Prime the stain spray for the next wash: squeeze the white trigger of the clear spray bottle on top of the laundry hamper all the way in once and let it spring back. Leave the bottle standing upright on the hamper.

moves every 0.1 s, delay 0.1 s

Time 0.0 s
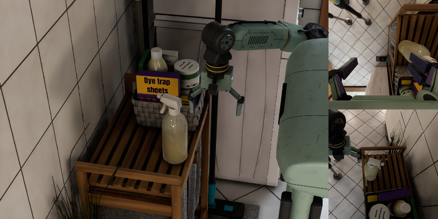C536 R534739571500600500403500523120e608708613

hold
R499497499502493499500e499490497
R499493496504482497500e497474492
R495490493506472495500e490466487
R490488491507463492500e477474486
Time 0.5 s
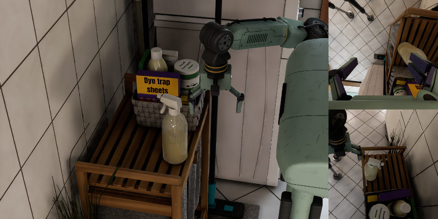C536 R533737569504600506400504498120e606699610

R485489491507458490500e465486486
R481490491507457488500e464481482
R478493491506458487500e463482479
R475495492505459486500e461491479
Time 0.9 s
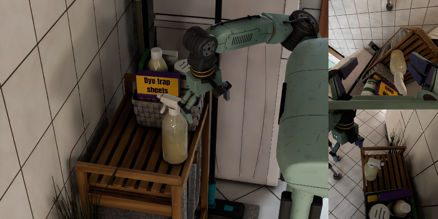C536 R525733565513597521422523441120e591691602

R471497494504458484500e461489475
R470499495503459482500e466482471
R471501496502461481500e469481468
R470504498501461480500e470484466
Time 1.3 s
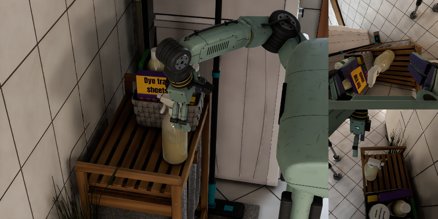C536 R512732563521591535479540411120e575685590

R470506500500462478500e471488466
R471508501500462477500e471492467
R473511503499463475500e473497468
R476514506498464474500e475501471
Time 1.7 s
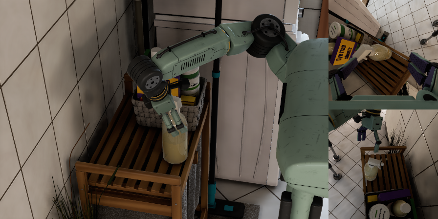C536 R501735563528583548536537414120e565682579

R480515508497467474500e479504475
R485515509497472477500e483505482
R490514508497478481500e488506488
R494512508498483484500e492506492
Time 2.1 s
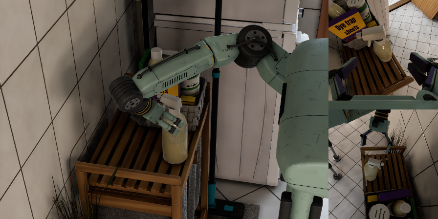C536 R493741566534573559582508443120e554685566

R498508505499490490500e496504496
hold
R499500500500499500500
R499500500
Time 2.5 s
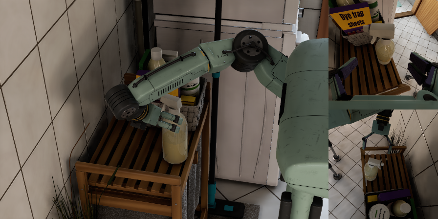C536 R492743568535570562587500451120e553686565

R500500500500500501482
R504502506
R508505516500500500500
R512507524
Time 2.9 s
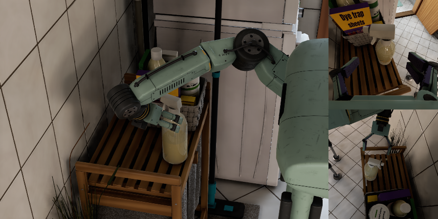C536 R494744571535571562587500451107e554685568

R514508527e515495517
R514508525e515494515
R512508522e513496513
R509506517
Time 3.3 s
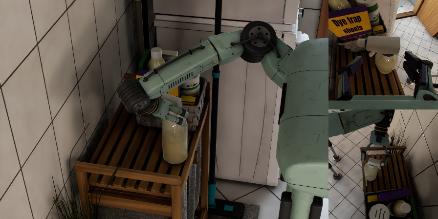C536 R499748582535571562587500451102e561683575

R507505512
R504503507
hold
hold
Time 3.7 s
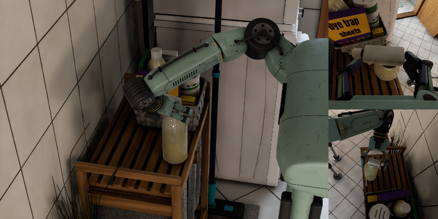C536 R501749585535571562587500451102e563683577

R501500500500500500460
R502500499500500500460
R503500499500500500460
R504500498500500500460
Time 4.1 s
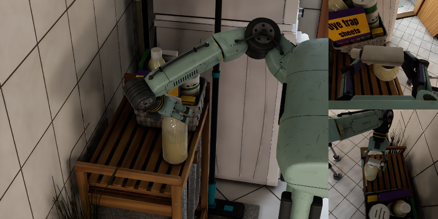C536 R502749585535571562587500451091e563683577

R504500498500500500461
hold
R500501500
hold
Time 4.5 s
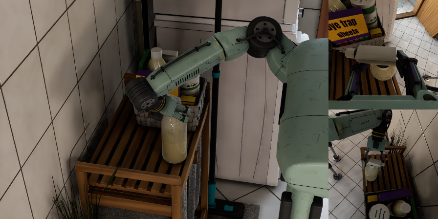C536 R503749584535571561587500451068e564683577

hold
hold
R497502502500500500540
R495502503500500500540
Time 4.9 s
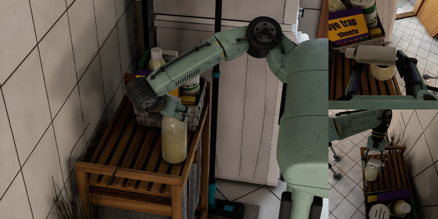C536 R503749584535571561587500451069e563683577

R496502502500500500540
R498501500500499501540
R499498498500499500538
R497495495500500500500
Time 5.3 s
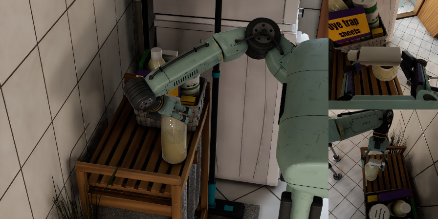C536 R502749585534571562587500451098e563683577

R493487489499500501500
R490480482498500502500
R487474477493500504500e497498494
R485472474488500506500e500499498
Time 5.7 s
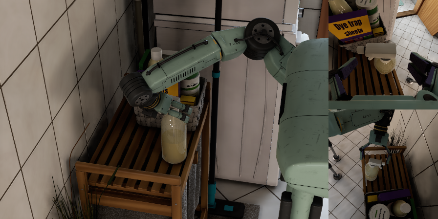C536 R498741577532575558587500451120e561682574

R486473475486500508500e502498501
R487474476486500508500
R489479480488500507500
R491484485490500505500
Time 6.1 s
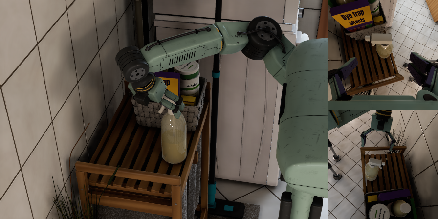C536 R493731568524587543587500451120e562681574

R495492492494500503500
hold
hold
hold
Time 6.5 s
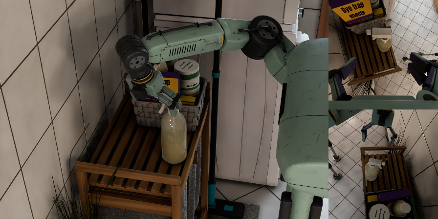C536 R491728565520591537587500451120e562681574

hold
hold
hold
hold
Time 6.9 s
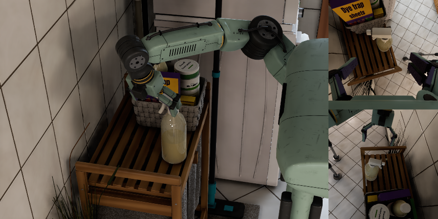C536 R491728565521591537587500451120e562681574

hold
hold
hold
hold
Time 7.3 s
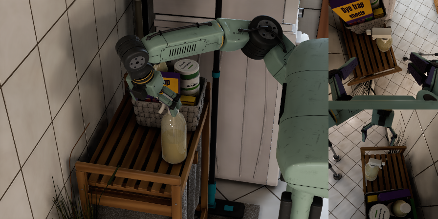C536 R491728565521591537587500451120e562681574

done
